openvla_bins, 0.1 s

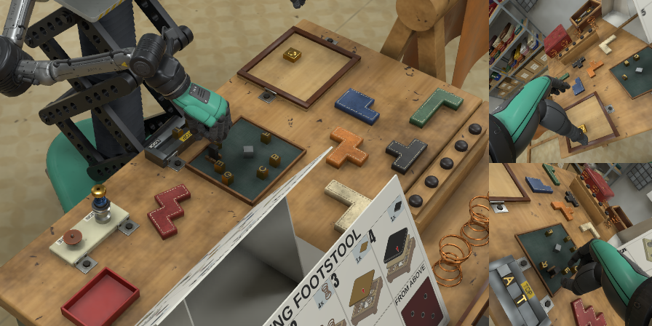R -68 -52 1575, -2 69 72, 99 12 -9, 14, tips 15 27 124, 15 67 125, 7 43 73, -10 40 66, -22 39 59. L 59 -345 1640, -2 70 72, -83 -41 38, 96, tips 15 12 123, 21 -106 124, 4 -106 125, -13 -107 122, -28 -104 102. Camera 1175, 2 -70 -72

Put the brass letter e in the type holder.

133 131 125 127 141 143 37 128 128 128 128 128 128 128 128 128 128 128 128 128 128 128 128 128 128 128 128 128 255 128 128 128 128 128 128 128 128 128 128 128 128 128 128 128
